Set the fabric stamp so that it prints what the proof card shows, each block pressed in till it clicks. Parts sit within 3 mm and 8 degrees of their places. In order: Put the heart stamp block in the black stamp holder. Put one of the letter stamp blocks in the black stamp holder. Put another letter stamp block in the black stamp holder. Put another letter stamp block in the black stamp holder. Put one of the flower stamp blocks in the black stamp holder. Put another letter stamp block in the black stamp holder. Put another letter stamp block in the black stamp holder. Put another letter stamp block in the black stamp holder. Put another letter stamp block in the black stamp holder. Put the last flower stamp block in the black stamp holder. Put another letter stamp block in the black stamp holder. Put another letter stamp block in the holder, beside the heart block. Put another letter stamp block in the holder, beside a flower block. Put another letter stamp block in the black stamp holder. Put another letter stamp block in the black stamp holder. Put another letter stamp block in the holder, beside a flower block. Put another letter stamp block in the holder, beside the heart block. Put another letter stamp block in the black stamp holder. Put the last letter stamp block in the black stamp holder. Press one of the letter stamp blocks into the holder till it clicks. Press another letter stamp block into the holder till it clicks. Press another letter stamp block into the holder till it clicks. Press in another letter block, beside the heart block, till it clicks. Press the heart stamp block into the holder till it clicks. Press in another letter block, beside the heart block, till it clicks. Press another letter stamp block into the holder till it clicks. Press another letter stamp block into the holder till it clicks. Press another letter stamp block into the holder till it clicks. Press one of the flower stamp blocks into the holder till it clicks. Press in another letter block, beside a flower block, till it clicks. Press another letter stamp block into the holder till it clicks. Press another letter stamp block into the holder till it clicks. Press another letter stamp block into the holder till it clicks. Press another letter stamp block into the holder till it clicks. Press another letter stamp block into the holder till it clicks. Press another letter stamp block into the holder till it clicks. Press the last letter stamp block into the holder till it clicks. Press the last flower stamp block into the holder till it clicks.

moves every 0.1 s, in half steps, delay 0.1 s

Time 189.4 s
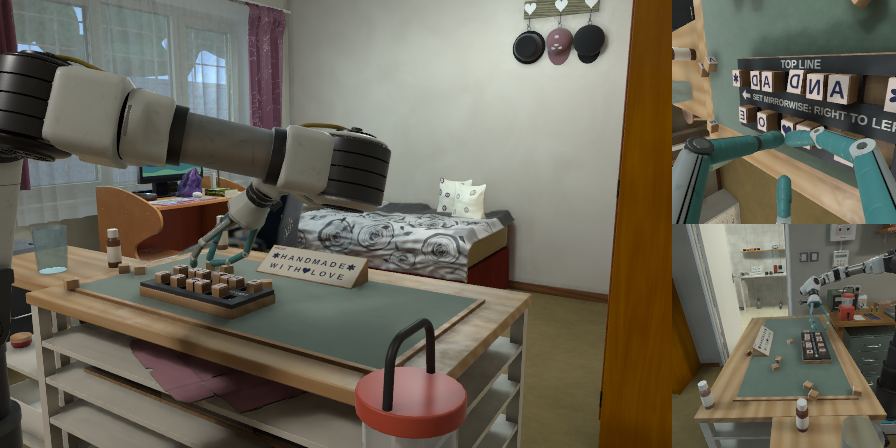C510 R434568549442571539522560423026t500494700i506504700m462522700e504512436

R562450367
R564464363
R565476360
R565486360
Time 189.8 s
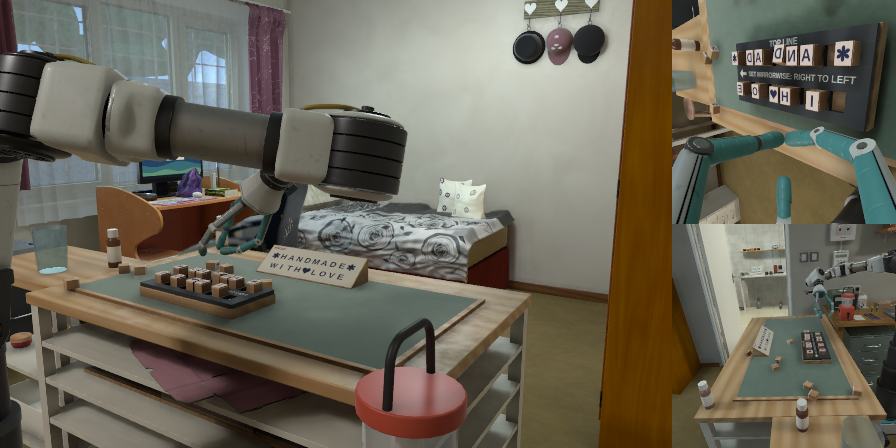C510 R444558530442571540522560423026t500493700i506504700m461523700e506506414

R562494367
R556500376
R545504401
R532504428
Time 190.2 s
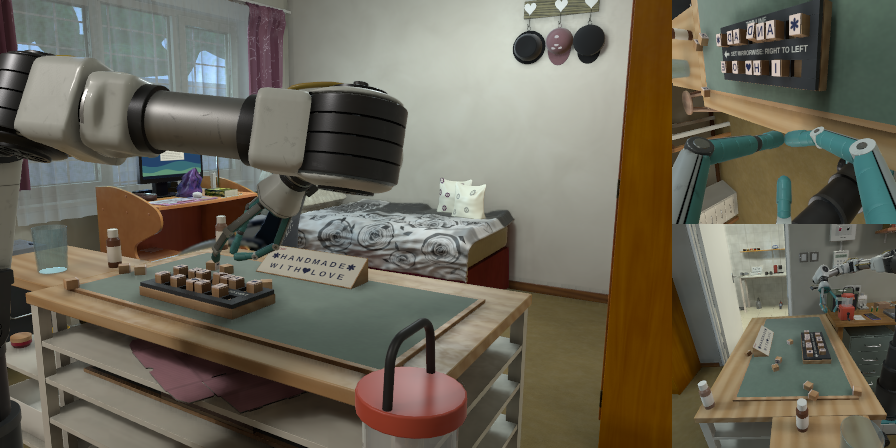C510 R455557509442571540522560423026t500493700i506504700m461523700e502501392

R517504458
R508502480
hold
hold
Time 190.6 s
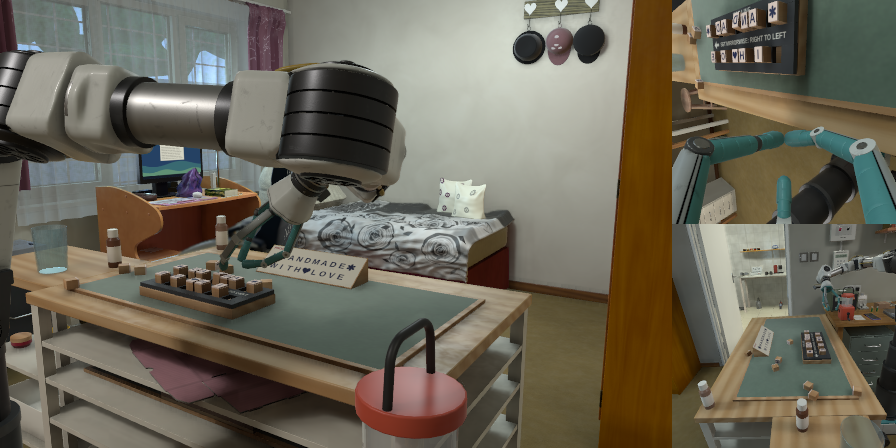C510 R459558500442571539522560424026t500493700i506504700m461523700e499497383

hold
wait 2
Re499490496
hold
hold
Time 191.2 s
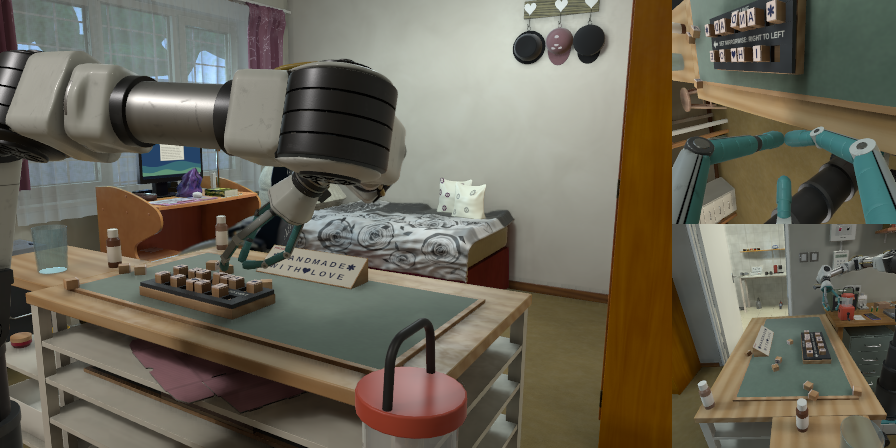C510 R460558499442571539522560423026t500493700i506504700m461523700e499497382

hold
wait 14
R497494500
R497480500e497488495
R497462500e495480493
